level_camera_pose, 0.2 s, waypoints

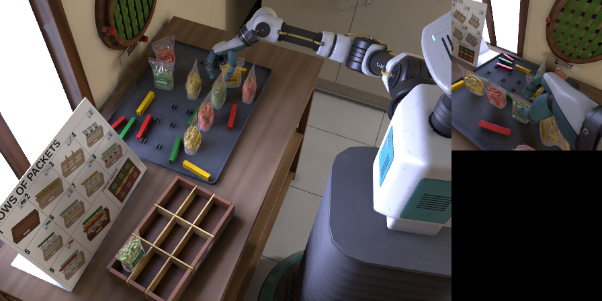R -15 1112 1081, -16 88 -44, -97 -6 24, 30, tips 15 24 125, 23 69 125, 6 69 125, -10 40 67, -22 39 60. Base. Camera 2044, 0 82 58, 100 0 0
R496778520484588456403494524030t500500500i500500500m500500500r500500500l500500500 B500500500

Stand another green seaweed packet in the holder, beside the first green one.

R496781520483588456403494524030m500500499l501500499
